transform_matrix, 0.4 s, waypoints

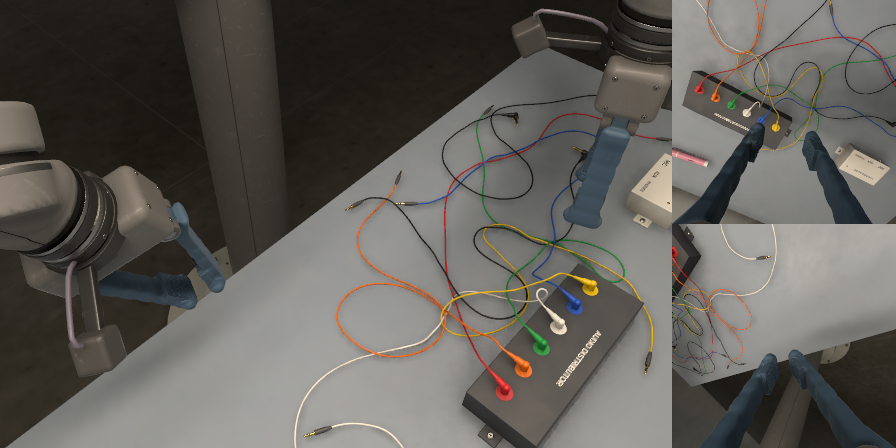R 564 -161 135, -21 41 -89, 0 -91 -42, 14. L 609 230 154, 5 -1 -100, -69 72 -4, 50. Camera 923 -159 594, -62 23 -75, 36 93 0
right matrix: 0.977 0.005 -0.212 0.564 0.092 -0.910 0.405 -0.161 -0.191 -0.415 -0.889 0.135; gripper: 0.014
left matrix: -0.719 -0.693 0.052 0.609 -0.694 0.719 -0.007 0.230 -0.032 -0.041 -0.999 0.154; gripper: 0.050

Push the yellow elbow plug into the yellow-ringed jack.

done
